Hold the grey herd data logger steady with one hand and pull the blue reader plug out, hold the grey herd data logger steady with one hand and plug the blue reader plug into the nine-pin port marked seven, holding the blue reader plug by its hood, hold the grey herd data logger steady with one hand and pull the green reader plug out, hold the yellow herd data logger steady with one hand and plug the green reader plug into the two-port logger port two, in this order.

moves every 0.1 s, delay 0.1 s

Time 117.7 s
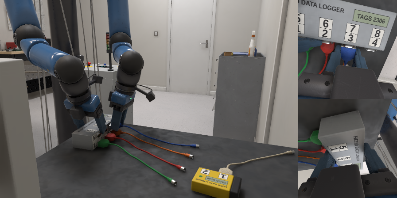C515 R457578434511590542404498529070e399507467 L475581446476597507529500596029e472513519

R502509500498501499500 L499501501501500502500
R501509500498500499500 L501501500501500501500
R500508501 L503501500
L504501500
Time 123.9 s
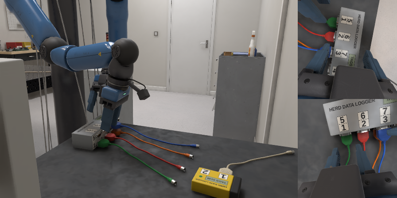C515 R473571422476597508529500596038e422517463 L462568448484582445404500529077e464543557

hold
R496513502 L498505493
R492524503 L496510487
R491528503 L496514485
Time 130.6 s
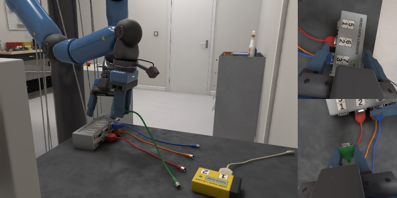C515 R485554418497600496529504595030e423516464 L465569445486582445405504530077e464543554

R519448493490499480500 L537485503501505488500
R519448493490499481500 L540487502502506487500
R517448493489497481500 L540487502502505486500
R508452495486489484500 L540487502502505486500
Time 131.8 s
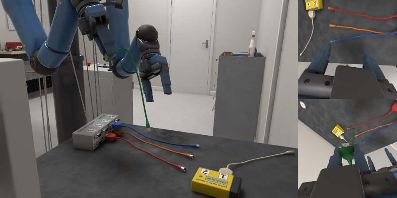C515 R474518415545582463455556570030e407529469 L517553439521584450438551559072e473541532

R471502502483476511500 L524498469502510489500
R471503501483476512500 L519500465501509491500
R471504501483476512500 L513502463500509492500
R471505501483476513500 L510504461500510493500
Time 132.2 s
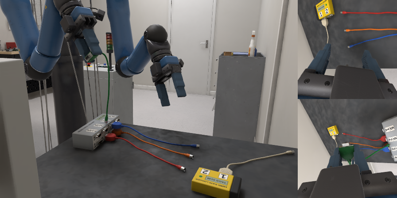C515 R463519416544580459428559537030e399534473 L524553425525582449452556568072e478538521

R472506502483476514500 L507505461500509494500
R472507502483477514500 L507505461499509495500
R471507502484477514500 L506506462499509495500
R472507502484478515500 L505505465499508495500
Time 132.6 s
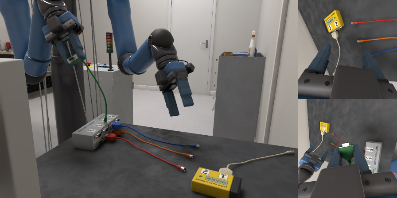C515 R450522417543578455411545494030e390538479 L527555408524580446467560573072e482532510

R474507502485479514500 L504504469500507495500
R480505501489484511500 L503503477500505496500
R486503501493489508500 L502502484499503498500
R493502501496494504500 L500501492499502499500
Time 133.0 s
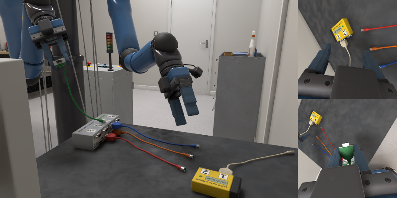C515 R441524418541578452410526465030e384541483 L529557397524579444477561576072e484528503

L500500498
hold
hold
hold
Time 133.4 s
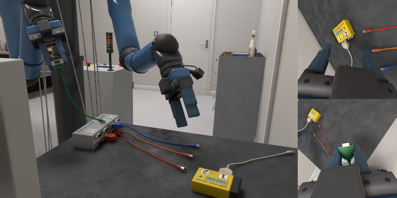C515 R441524418541577452410525463030e383541484 L529557397524579443478562575072e484528502

R500499500 B501503499
B502510494
B503521487
B505531481
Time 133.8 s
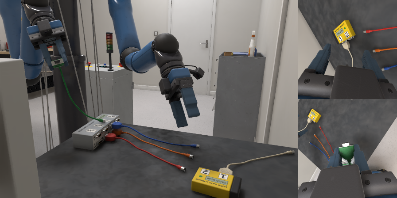C515 R441524418541577452410525465030e386541486 L529557396523578443479562576072e488528502

B506540476
B507547471
B509553466
B510558463
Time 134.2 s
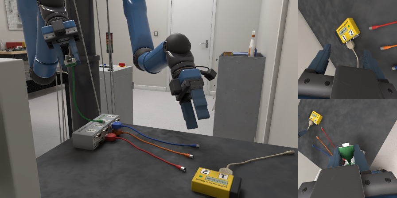C515 R451524422536577448407525473030e401541494 L537557392518578441486562577072e504528501

B510561461
B511563460
B512564460
B511563461
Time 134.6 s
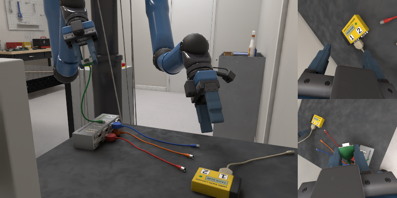C515 R463524426530577444404525484030e422541503 L544557385511578439495562578072e525528498

B510560463
B509555466
B508549469
B507542473
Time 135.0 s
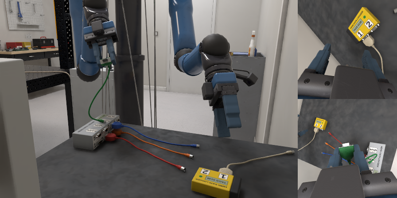C515 R475524427523578441403525495030e442541508 L551557379504578438503562579072e543528493

B505533478
B503525484
B502515491
B501507496
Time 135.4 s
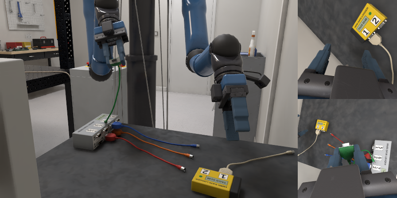C515 R480524428520578440403525499030e451541510 L554557375501579438507562578072e552528490

B502507494
B506515488
B510527480
B514537473
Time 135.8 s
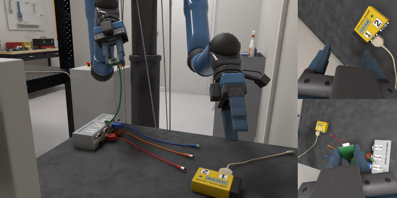C515 R480524427518577439403526504030e456541510 L552556370498578438512562578072e556528486

B518546466
B521552460
B522556456
B523559454
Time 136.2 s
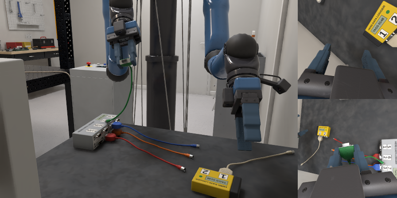C515 R490524422511577438404525514030e474541508 L555557359491578439519562576072e570528472

B524560453
B524559454
B523556457
B520551460
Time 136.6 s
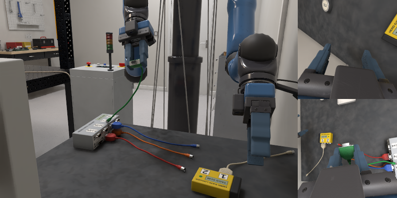C515 R497524415502577437407525528030e494541503 L553557344483578440530562573072e584528454

B517544465
B514536472
B510527480
B506516487
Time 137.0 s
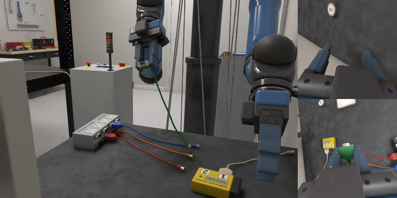C515 R502524410496578437410525536030e506541498 L551557334478579442536562570072e592528441

B502506495
hold
hold
hold
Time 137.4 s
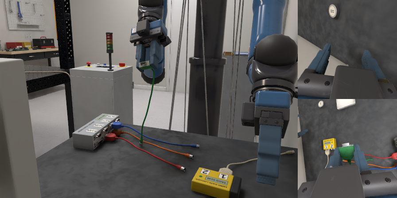C515 R502524411496577437410525536030e507541498 L550557334477578442537562569072e592528440

hold
hold
hold
hold
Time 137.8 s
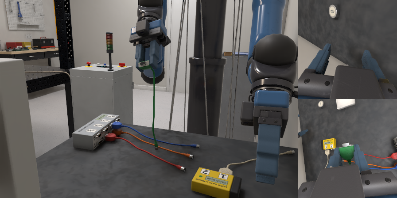C515 R502524410496578437410525536030e507541498 L550557333477579442537562570072e592528440

hold
hold
hold
hold
